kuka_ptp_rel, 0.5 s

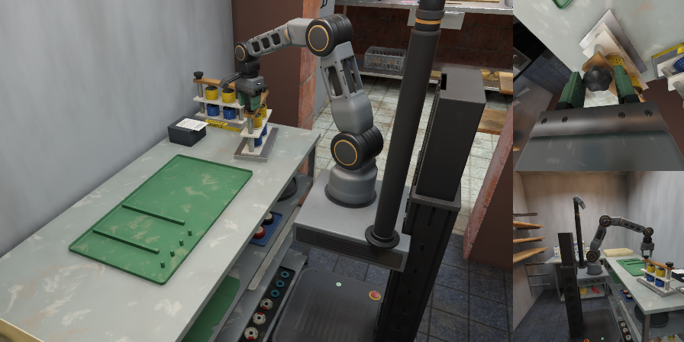R joints 23 17 96 0 67 -91, 476 -172 1028, 0 1 -100, 93 -38 -1, 49. Torso joints 466. Base. Camera -70 985 1575, 35 -76 -55, -92 -40 -2

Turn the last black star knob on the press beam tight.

PTP_REL {A1 0.01, A2 0.36, A3 -0.40, A4 -0.01, A5 0.42, A6 -59.59}
